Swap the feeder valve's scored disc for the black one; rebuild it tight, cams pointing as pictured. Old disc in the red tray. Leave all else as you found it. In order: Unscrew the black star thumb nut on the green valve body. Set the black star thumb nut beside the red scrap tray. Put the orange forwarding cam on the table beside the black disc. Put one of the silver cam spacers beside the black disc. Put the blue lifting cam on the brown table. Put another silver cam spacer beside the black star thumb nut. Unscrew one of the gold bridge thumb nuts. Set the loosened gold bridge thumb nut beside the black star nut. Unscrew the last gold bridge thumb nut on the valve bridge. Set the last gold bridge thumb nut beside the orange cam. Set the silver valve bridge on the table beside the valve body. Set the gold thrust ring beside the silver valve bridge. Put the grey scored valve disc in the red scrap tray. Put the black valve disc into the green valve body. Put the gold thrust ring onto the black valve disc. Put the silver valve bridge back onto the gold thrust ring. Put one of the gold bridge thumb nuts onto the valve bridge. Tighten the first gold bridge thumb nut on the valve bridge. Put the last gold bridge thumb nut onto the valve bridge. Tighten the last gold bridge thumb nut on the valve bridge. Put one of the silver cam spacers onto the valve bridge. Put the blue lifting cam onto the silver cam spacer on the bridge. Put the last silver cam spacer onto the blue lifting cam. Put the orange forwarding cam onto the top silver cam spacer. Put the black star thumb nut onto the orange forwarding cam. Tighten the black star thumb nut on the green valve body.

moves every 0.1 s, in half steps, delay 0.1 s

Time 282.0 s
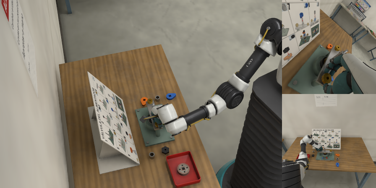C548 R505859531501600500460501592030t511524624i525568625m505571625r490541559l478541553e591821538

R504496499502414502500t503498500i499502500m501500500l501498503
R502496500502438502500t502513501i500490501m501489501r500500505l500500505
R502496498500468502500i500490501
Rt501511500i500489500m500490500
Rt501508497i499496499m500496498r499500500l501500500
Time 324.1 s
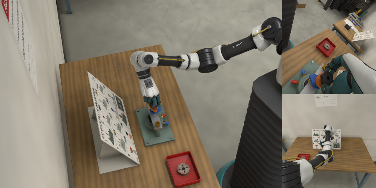C548 R501840549500600500539500408029t515524624i524568626m506568626r490543556l478542551e565804579

R502508500500504500500
R502506500500530500500
R502500500500562500500
R502502500500590500500
R502502500500606500500
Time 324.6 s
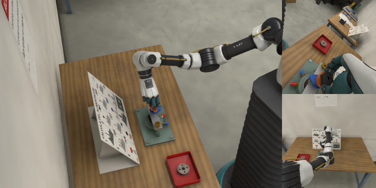C548 R500841549500600500514500401029t515524624i524568625m506568625r490543556l478542551e572810588

R502500500500614502500
R504500499500614502500
R502500500500616502500
R502502498498614500500
R502500498498616500500
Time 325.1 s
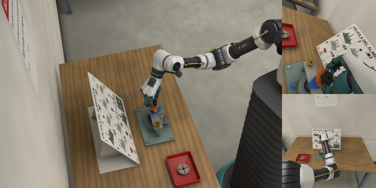C548 R500841549500600500426500432029t515524624i524568625m506568625r490543556l478542551e587822592

R502500500500616500500
R502500500502616500500
R502500500502616500500t503526492i497485496
R504500499502618500500
R504502499502616500500
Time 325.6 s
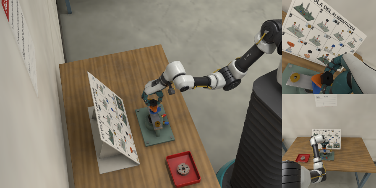C548 R500841550500600499403500524029t515524624i524568625m506568625r490543556l478542551e592828564

R504502499502616500500
R504500499502612500500
R504500499502604500500
R504500499502586500500
R504500499502552498500
